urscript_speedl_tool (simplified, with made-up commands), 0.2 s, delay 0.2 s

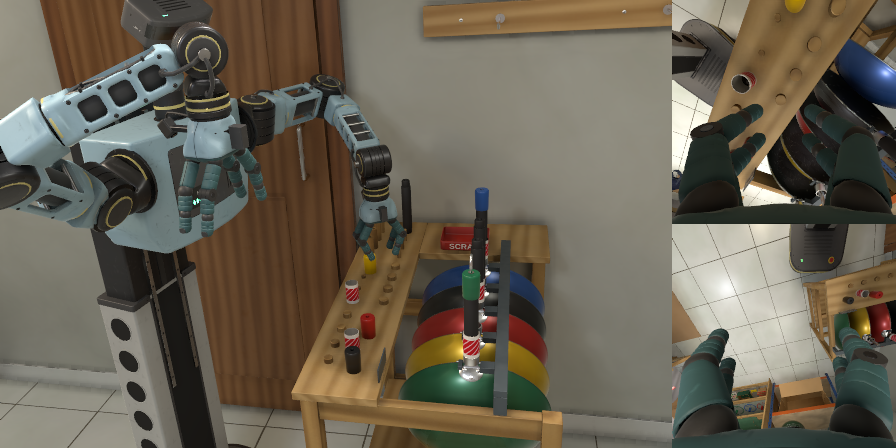R -188 354 889, 0 100 0, 46 0 89, 112, tips 19 -66 131, 19 66 131, -19 66 131, -19 -66 131. L 47 708 1435, 2 100 1, 96 -2 28, 42, tips 18 29 131, 19 -30 131, -19 -29 131, -19 29 131. Base. Camera 847, -3 40 91, 100 8 0

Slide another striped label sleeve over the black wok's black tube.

right: speedl(in_tool([0.000, -0.002, 0.001, 0.00, 0.00, 0.00]), a=5)
right: rq_move(0)
right: set_thumb([0.000, 0.000, 0.000])
right: set_index([0.000, 0.000, 0.000])
right: set_middle([0.000, 0.000, 0.000])
right: set_ring([0.000, 0.000, 0.000])
left: speedl(in_tool([0.021, -0.052, 0.027, 0.00, 0.00, 0.00]), a=5)
left: rq_move(158)
left: set_thumb([0.000, 0.000, 0.000])
left: set_index([0.000, 0.000, 0.000])
left: set_middle([0.000, 0.000, 0.000])
left: set_ring([0.000, 0.000, 0.000])
set_base([0.000, 0.000, 0.00])
